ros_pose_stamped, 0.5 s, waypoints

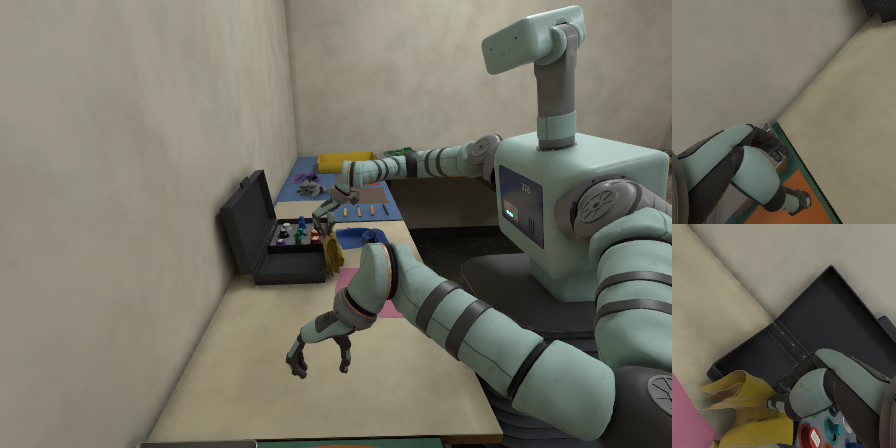R 553 -268 117, -4 1 -100, 100 0 -4, 0, tips 14 29 105, 18 41 105, 4 41 106. L 535 280 131, -1 0 -100, -100 0 1, 50, tips 13 -8 104, 18 -71 105, 4 -71 105. Base. Camera 493 706 548, 2 -93 -38, -100 -1 -4
right_pose: {position: {x: 0.5529, y: -0.2684, z: 0.1174}, orientation: {x: -0.706, y: -0.708, z: 0.013, w: 0.017}}
right_gripper: {position: 0.0000}
right_thumb: {thumb_x: 0.0137, thumb_y: 0.0293, thumb_z: 0.1046}
right_index: {index_x: 0.0175, index_y: 0.0408, index_z: 0.1051}
right_middle: {middle_x: 0.0037, middle_y: 0.0411, middle_z: 0.1056}
left_pose: {position: {x: 0.5353, y: 0.2795, z: 0.1315}, orientation: {x: 0.707, y: -0.708, z: -0.002, w: 0.002}}
left_gripper: {position: 0.0504}
left_thumb: {thumb_x: 0.0127, thumb_y: -0.0077, thumb_z: 0.1045}
left_index: {index_x: 0.0176, index_y: -0.0706, index_z: 0.1050}
left_middle: {middle_x: 0.0036, middle_y: -0.0708, middle_z: 0.1050}
base: {forward: 0.0000, left: 0.0000, turn_left: 0.000}

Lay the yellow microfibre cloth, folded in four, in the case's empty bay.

right_pose: {position: {x: 0.6624, y: -0.2831, z: 0.0795}, orientation: {x: -0.704, y: -0.705, z: 0.054, w: 0.056}}
right_thumb: {thumb_x: 0.0194, thumb_y: 0.0707, thumb_z: 0.0785}
right_index: {index_x: 0.0146, index_y: 0.0142, index_z: 0.0881}
right_middle: {middle_x: 0.0046, middle_y: 0.0254, middle_z: 0.0957}
left_pose: {position: {x: 0.5353, y: 0.2796, z: 0.1315}, orientation: {x: 0.707, y: -0.708, z: 0.001, w: 0.000}}
left_gripper: {position: 0.0503}
left_thumb: {thumb_x: 0.0128, thumb_y: -0.0082, thumb_z: 0.1045}
left_index: {index_x: 0.0176, index_y: -0.0710, index_z: 0.1049}
left_middle: {middle_x: 0.0036, middle_y: -0.0709, middle_z: 0.1050}
